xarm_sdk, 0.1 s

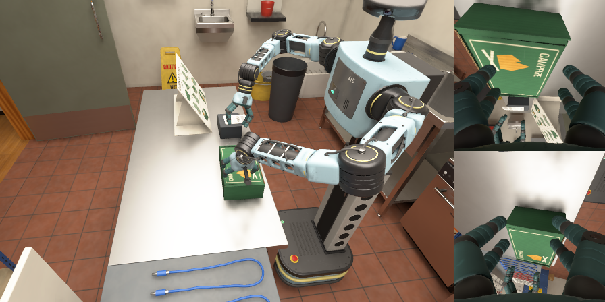R 460 -174 156, 24 34 -91, -97 3 -24, 58, tips 19 -37 131, 19 37 131, -19 38 131, -19 -38 131. L 497 100 139, 3 -47 -88, 100 8 -1, 87, tips 19 52 131, 19 -51 131, -19 -51 131, -19 51 132. Base. Camera 636 775 834, -10 -74 -66, -99 12 2
right.set_servo_cartesian([459.8, -174.3, 155.7, -165.1, 19.4, -86.4])
right.set_gripper_position(442)
right.move_thumb(18.7, -37.1, 130.7)
right.move_index(18.6, 37.2, 131.3)
right.move_middle(-18.6, 38.3, 131.4)
right.move_ring(-18.6, -37.6, 131.3)
left.set_servo_cartesian([496.8, 100.1, 139.5, -179.6, 27.9, 94.8])
left.set_gripper_position(661)
left.move_thumb(18.8, 51.6, 130.8)
left.move_index(18.6, -51.5, 130.8)
left.move_middle(-18.6, -50.9, 131.5)
left.move_ring(-18.6, 51.1, 131.6)
base.move(0.0, 0.0, 0.0)

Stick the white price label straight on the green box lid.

right.set_servo_cartesian([440.8, -209.1, 141.8, -158.6, 14.7, -85.5])
right.set_gripper_position(334)
right.move_thumb(18.7, -28.0, 131.7)
right.move_index(18.6, 28.2, 131.3)
right.move_middle(-18.6, 29.3, 131.4)
right.move_ring(-18.6, -28.6, 131.3)
left.set_servo_cartesian([505.1, 101.5, 137.1, -179.9, 34.0, 97.9])
left.set_gripper_position(576)
left.move_thumb(18.8, 45.6, 130.8)
left.move_index(18.6, -45.5, 130.8)
left.move_middle(-18.6, -46.9, 130.5)
left.move_ring(-18.6, 48.1, 130.6)
base.move(0.2, 0.0, 0.0)
